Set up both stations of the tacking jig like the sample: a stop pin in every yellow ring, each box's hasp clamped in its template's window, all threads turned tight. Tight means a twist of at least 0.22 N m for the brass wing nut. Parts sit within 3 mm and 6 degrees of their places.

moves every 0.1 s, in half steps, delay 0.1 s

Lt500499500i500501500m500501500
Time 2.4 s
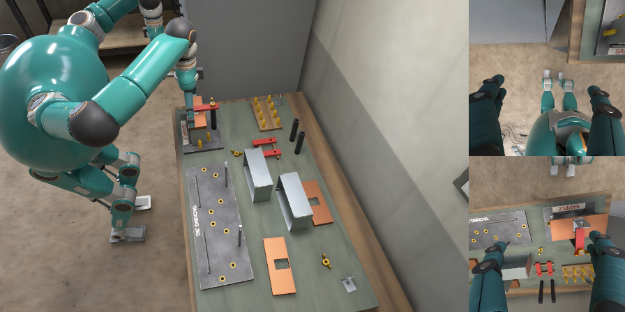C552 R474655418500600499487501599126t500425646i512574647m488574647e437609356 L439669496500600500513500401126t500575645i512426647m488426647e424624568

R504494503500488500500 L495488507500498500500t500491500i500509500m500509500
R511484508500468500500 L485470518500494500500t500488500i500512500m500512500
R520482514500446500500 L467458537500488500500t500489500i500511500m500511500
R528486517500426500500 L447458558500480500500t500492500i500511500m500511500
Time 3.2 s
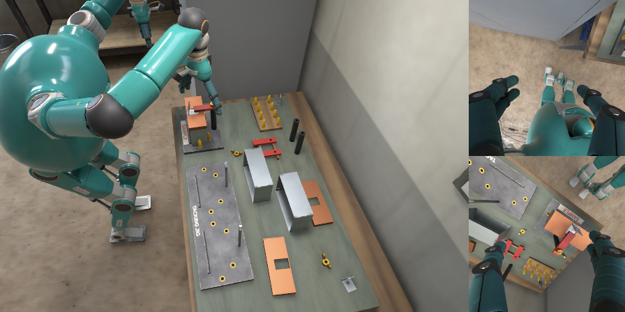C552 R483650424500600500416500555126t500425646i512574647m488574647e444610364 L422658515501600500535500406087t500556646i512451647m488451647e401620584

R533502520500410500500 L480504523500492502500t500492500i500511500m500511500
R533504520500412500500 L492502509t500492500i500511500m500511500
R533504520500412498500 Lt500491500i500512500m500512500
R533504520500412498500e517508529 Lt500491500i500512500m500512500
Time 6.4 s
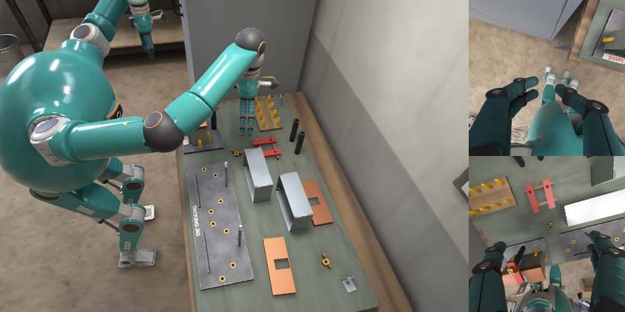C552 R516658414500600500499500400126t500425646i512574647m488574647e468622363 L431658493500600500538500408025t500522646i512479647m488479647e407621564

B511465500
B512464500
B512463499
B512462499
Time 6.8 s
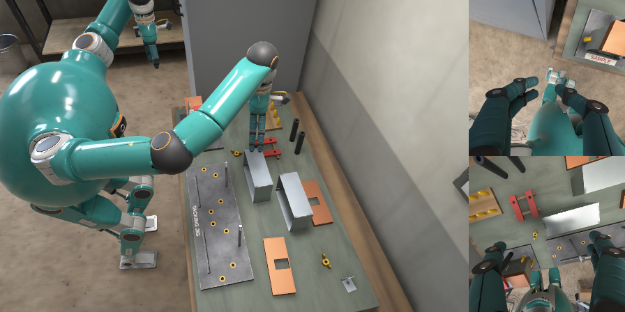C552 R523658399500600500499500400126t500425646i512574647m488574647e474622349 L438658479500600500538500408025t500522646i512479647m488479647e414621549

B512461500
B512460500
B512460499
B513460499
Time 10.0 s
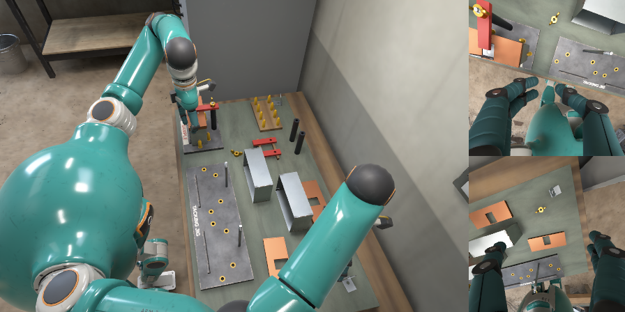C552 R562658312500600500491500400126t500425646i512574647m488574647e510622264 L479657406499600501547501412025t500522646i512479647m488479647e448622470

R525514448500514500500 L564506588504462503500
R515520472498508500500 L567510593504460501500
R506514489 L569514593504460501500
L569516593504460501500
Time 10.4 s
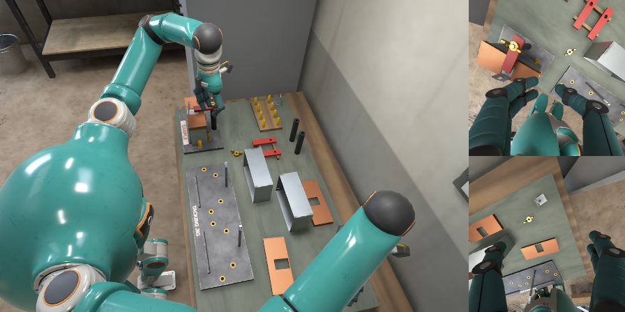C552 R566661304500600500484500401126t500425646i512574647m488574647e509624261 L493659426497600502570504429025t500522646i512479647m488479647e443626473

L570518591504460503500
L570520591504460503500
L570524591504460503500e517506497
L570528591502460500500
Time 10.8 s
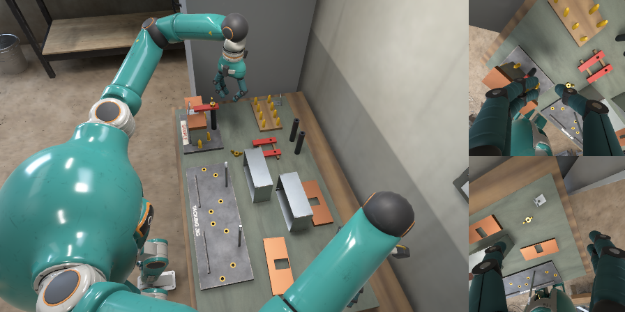C552 R566661304500600500484500401126t500425646i512574647m488574647e509624261 L507664447493600502588507453025t500522646i512479647m488479647e445628473

L570530589502462500500
L568538589502462502500
L567548584502464502500
L562560578502466502500
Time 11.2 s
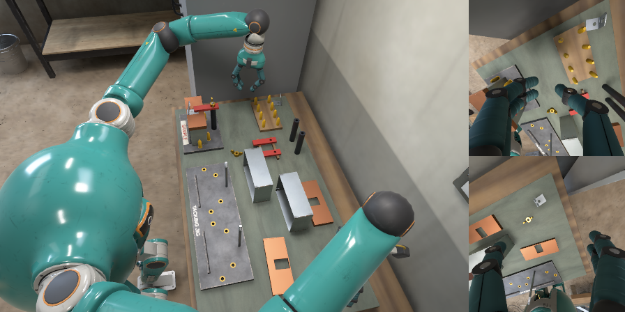C552 R566661304500600500484500401126t500425646i512574647m488574647e509624261 L521672466490600501597510480025t500522646i512479647m488479647e454632471

L549574559502474500500
L532580538502482500500
L517566519
L509544508502496498500
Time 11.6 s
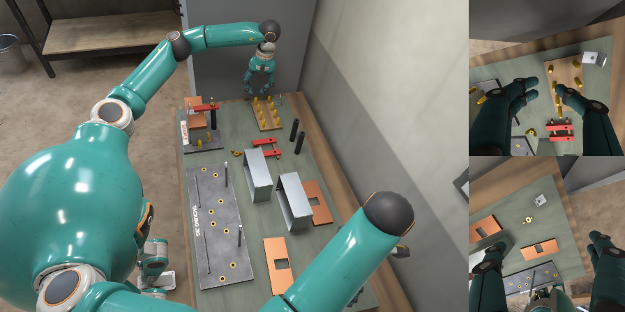C552 R566661304500600500484500401126t500425646i512574647m488574647e509624261 L528686476488599500599512494025t500522646i512479647m488479647e460636469

L504522501
hold
hold
hold
L499522504
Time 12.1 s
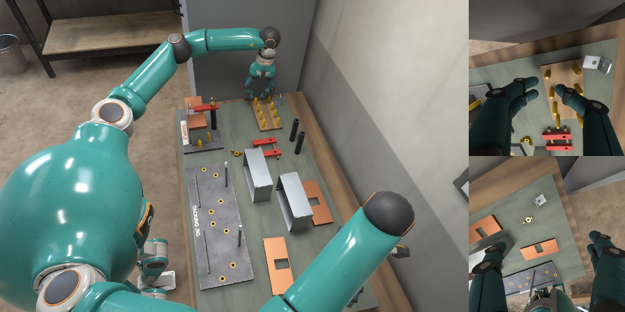C552 R566661304500600500484500401126t500425646i512574647m488574647e509624261 L529690476489599501599511495025t500522646i512479647m488479647e460639470

L499542508t500495500i500504500m500504500
L499548506i500505500m500505500
L500540502t500494500i500505500m500505500
L500522500t500494500i500505500m500505500
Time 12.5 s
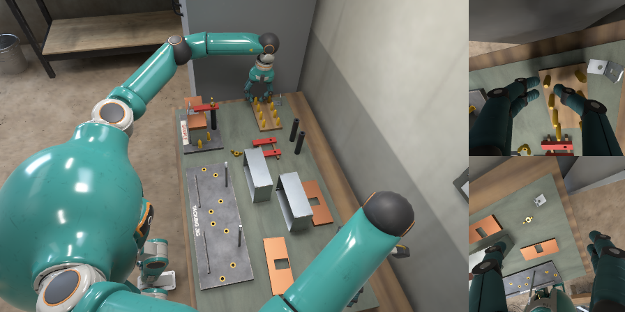C552 R566661304500600500484500401126t500425646i512574647m488574647e509624261 L528697477489599501599511495019t500518646i512482647m488482647e460641470

Lt500495500i500505500m500505500
L500500500t500494500i500505500m500505500
Lt500495500i500505500m500505500
L500500500t500499500i500501500m500505500
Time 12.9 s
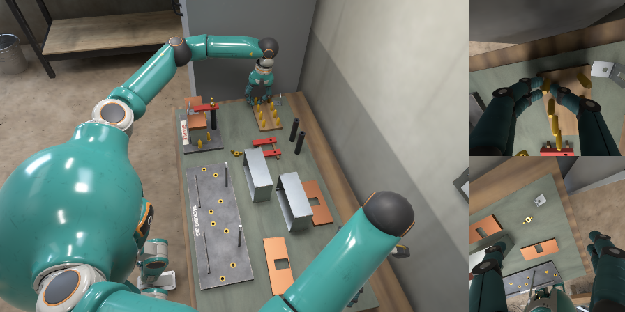C552 R566661304500600500484500401126t500425646i512574647m488574647e509624261 L528700477489599501599511495008t500512646i512487647m488487647e460642470

Lm500505500
Lm500505500
Lt500495498i500504498m500501499
Lt500491496i500507497m500503497
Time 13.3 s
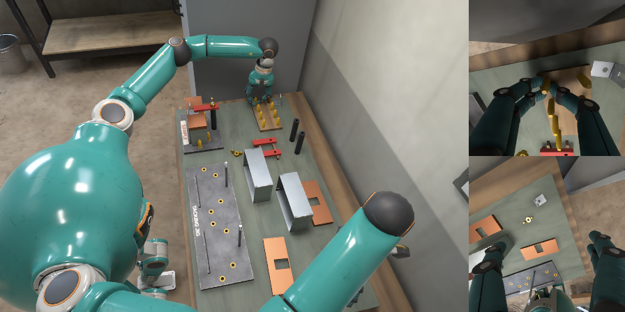C552 R566661304500600500484500401126t500425646i512574647m488574647e509624261 L528700477489599501599511495004t500511646i512487647m488494647e460642470

Lt500487494i500510496m500506496
Li500511496
L500496500i500512496
L500476500
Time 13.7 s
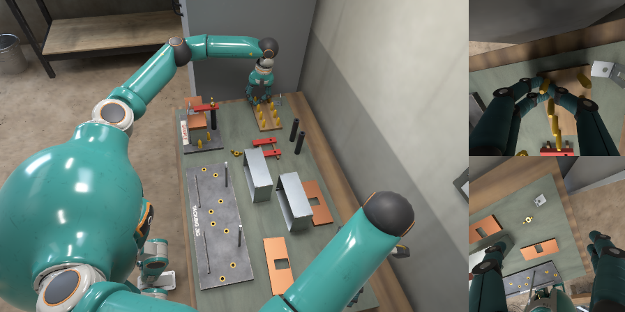C552 R566661304500600500484500401126t500425646i512574647m488574647e509624261 L528700477489599501599511495000t500508645i512487647m488498644e460642470

L498456498500502500500t500491496i500513495
L493446485500508500500
L486446465500518500500
L472456436500534500500
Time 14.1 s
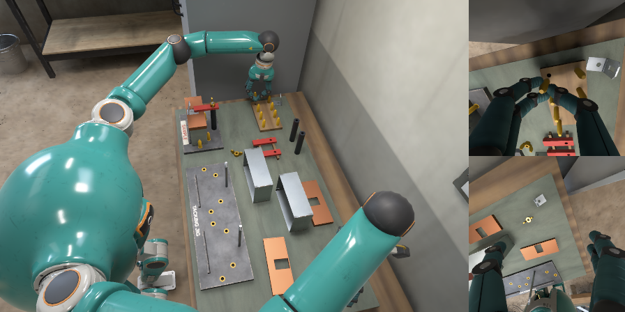C552 R566661304500600500484500401126t500425646i512574647m488574647e509624261 L527691475489599501599511491000t500508645i512487647m488498643e458638470

L460470412500546500500
L452484399500552500500e470478509
L451492394500556500500
L451496392500556500500
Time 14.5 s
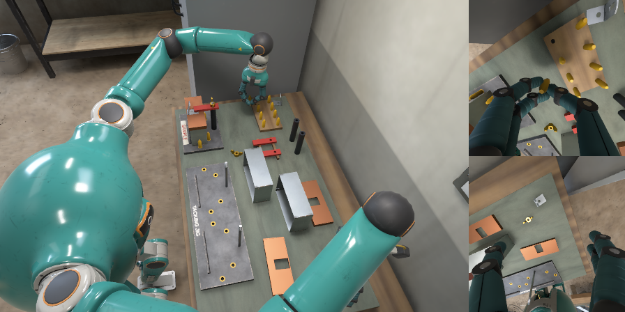C552 R566661304500600500484500401126t500425646i512574647m488574647e509624261 L521686459491599504592510462000t500508645i512487647m488498643e453635472

L451500392500556502500
L452502390498556502500
L451504392498556502500
L453506395500556502500
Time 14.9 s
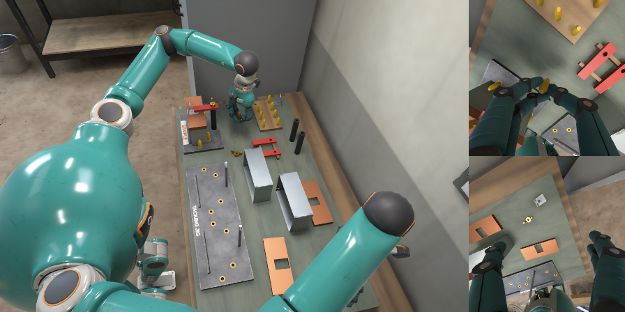C552 R566661304500600500484500401126t500425646i512574647m488574647e509624261 L510685435493599508568511428000t500508645i512487647m488498643e452634472

L453508395500556500500e540500480
L453510395498554500500e544498477
L453512397498554502500
R500500500 L456514401500552502500
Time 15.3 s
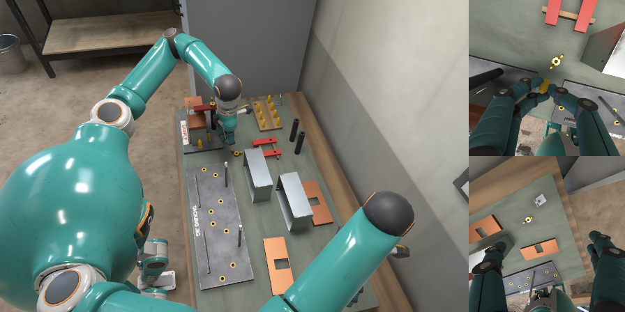C552 R566661304500600499484499401126t500425646i512574647m488574647e509624261 L499687409498599510528511405000t500508645i512487647m488498643e464634466

L461516408500548502500
L471516432498536500500
L483516458498522500500
L491510480
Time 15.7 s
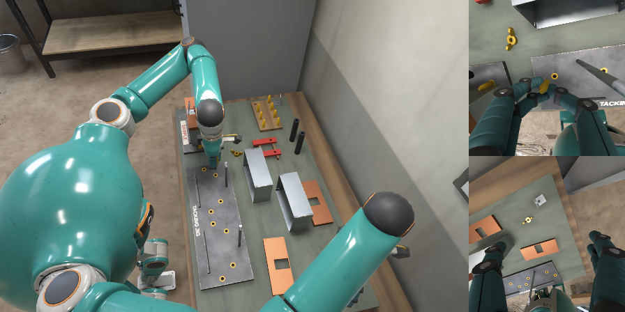C552 R566661304500600500484500401126t500425646i512574647m488574647e510624261 L491690392501599511497511401000t500508645i512487647m488498643e476636458

L497504495i500514494
hold
hold
hold
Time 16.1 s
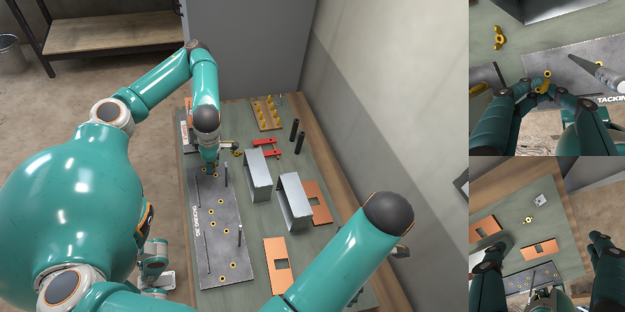C552 R566661304500600500484500401126t500425646i512574647m488574647e509624261 L491691390501599510495510401000t500508645i512487647m488498643e476637458

L502504500502500500500
L502510500504500499500
L502512498507500497500
L500510498507500497500t500492497
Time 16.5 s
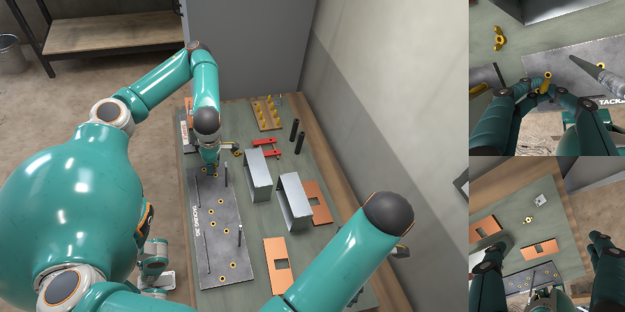C552 R566661304500600500484500401126t500425646i512574647m488574647e509624261 L491693390501599512495513401000t500508645i512487647m488498643e477637457

L500510500507500497500
L502510500505500497500
L500510500505502497500
L500508500
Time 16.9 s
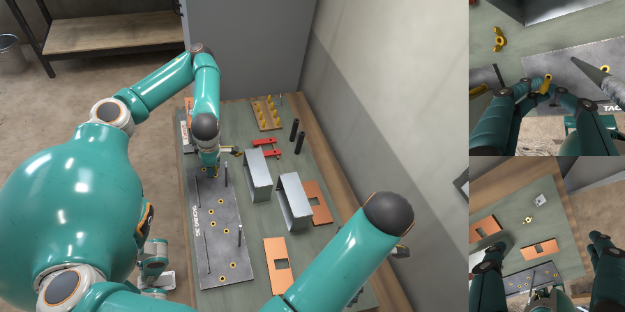C552 R566661304500600500484500401126t500425646i512574647m488574647e509624261 L491695390504599517495517402000t500508645i512487647m488498643e479638455

L500506500502500500500
L500506500
L500508500
L500510500
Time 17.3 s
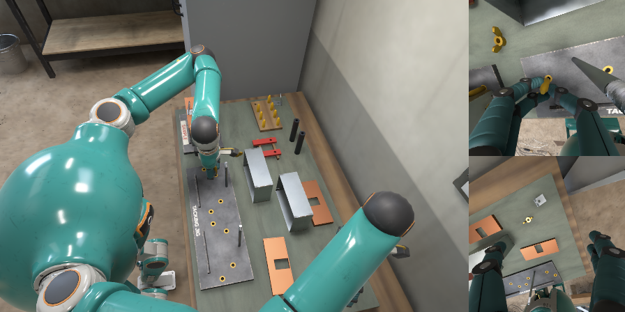C552 R566661304500600500484500401126t500425646i512574647m488574647e509624261 L491697390504598518494518402000t500508645i512487647m488498643e480639454

L500510500
L500510500
L500510500
L500512500e500498498
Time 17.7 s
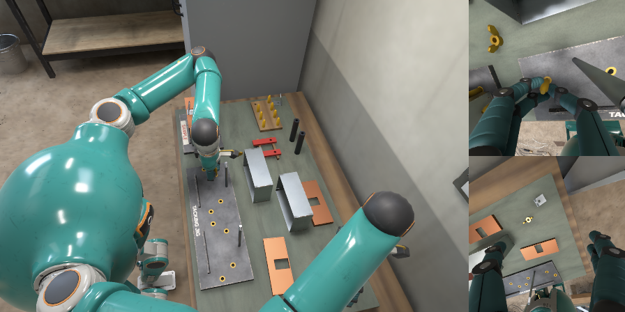C552 R566661304500600500484500401126t500425646i512574647m488574647e509624261 L491698390504598518494518402000t500508645i512487647m488498643e480640454

L500498500e500498500
L502490500
hold
hold
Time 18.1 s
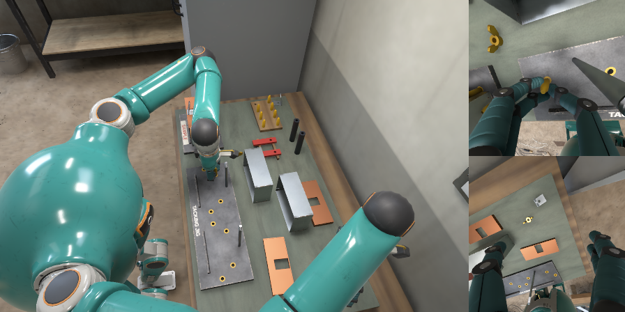C552 R566661304500600500484500401126t500425646i512574647m488574647e509624261 L491698390504598518494518402000t500508645i512488647m488498643e480640454

hold
hold
L500502500
L500506500
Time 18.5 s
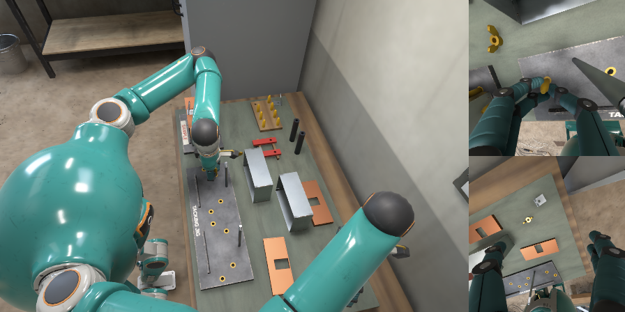C552 R566661304500600500484500401126t500425646i512574647m488574647e509624261 L491698390504598518494518402000t500508645i512488647m488498643e480640454

L500510500
L500512500
L500508500
L500504500
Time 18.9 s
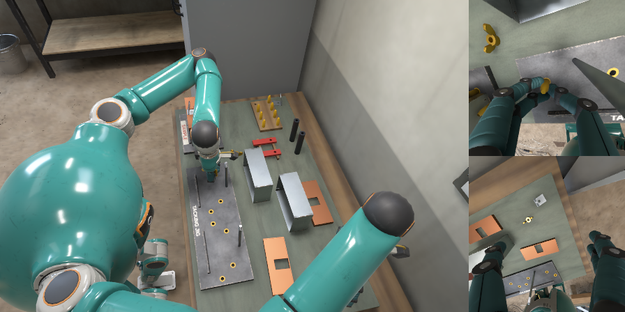C552 R566661304500600500484500401126t500425646i512574647m488574647e509624261 L491700390504598518494518402000t500508645i512488647m488498643e481642454

hold
hold
Lt500496498i500507498m500501500
L500504502t500501500i500501500m500501500
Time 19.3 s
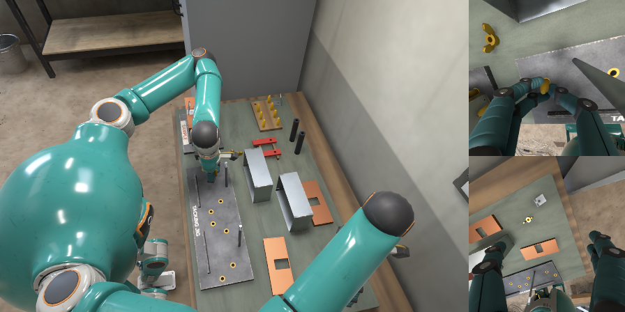C552 R566661304500600500484500401126t500425646i512574647m488574647e509624261 L491700390504598518494518402000t500508645i512487647m488498643e481642454

L500502502t500502500i500499500m500498500
L500500500t500503500i500498500m500497500
L500496500t500504500i500497499m500495500
L500490500t500508500i500493499m500490501
